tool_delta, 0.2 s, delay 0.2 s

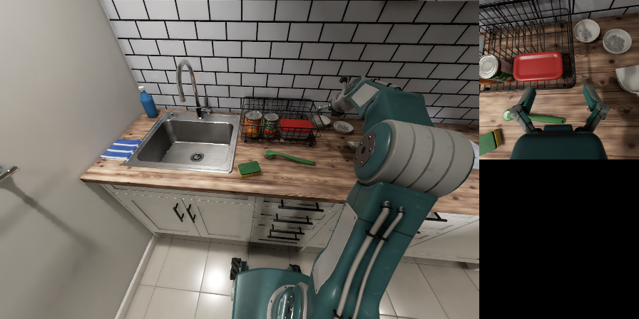R 377 355 631, 2 72 69, 99 6 -10, 70. Base. Camera 574, 0 72 69, 100 0 0

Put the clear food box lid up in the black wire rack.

done
